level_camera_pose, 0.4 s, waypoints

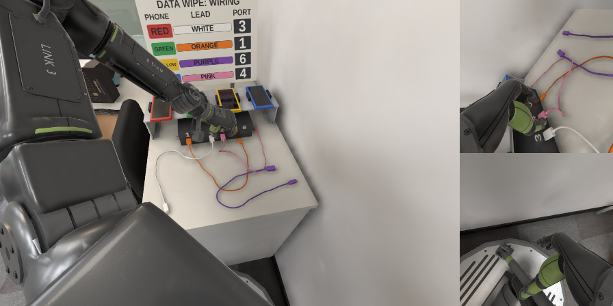R 190 1021 -190, -39 81 44, 71 57 -42, 96, tips 15 -12 123, 21 106 124, 4 106 125, -13 107 122, -28 104 102. L -21 470 478, -5 96 28, -98 0 -19, 22, tips 14 -21 124, 16 -72 126, 6 -44 74, -10 -40 66, -21 -39 60. Base. Head 37 50. Camera 1432, 0 77 64, 100 0 0
R548755202461581544571557458096t500500500i500500500m500500500r500500500l500500500 L495618369495596528402500481022t500500500i500500500m500500500r500500500l500500500 B500500500 E500500

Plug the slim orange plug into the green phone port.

L499607353511598514402513484021t501499500m500500499l500500499
